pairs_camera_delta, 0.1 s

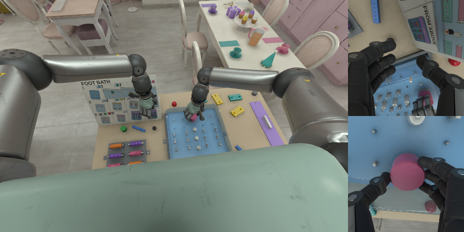R 122 -3 794, -1 47 88, -94 30 -17, 50, tips 0 -32 145, 23 26 146, 0 36 147, -23 28 146. L -134 -30 727, 0 47 88, 35 -83 44, 32, tips 0 26 145, 23 -24 147, 0 -24 146, -23 -24 147. Base. Camera 782, 0 -47 -89

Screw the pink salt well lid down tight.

R: position x=-2 y=+0 z=+0 rotation rx=-0.1 ry=+3.9 rz=+7.5 grip=-15 thumb thumb_x=+0 thumb_y=+14 thumb_z=-4 index index_x=+0 index_y=-2 index_z=+0 middle middle_x=+0 middle_y=-12 middle_z=-2 ring ring_x=+0 ring_y=-5 ring_z=-1 | L: position x=+0 y=+0 z=+0 thumb thumb_x=+0 thumb_y=+0 thumb_z=+0 index index_x=+0 index_y=+1 index_z=+0 middle middle_x=+0 middle_y=+0 middle_z=+0 ring ring_x=+0 ring_y=+1 ring_z=+0 | base forward=+0 left=+0 turn_left=+0.0
